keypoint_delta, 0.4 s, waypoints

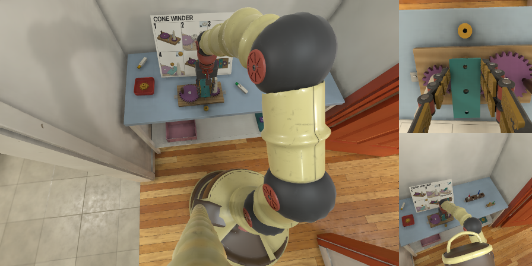R 31 701 504, 0 100 0, -99 0 -13, 49. Camera 785, 0 93 36, 100 0 0

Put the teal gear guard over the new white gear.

R500511500491501499508501501
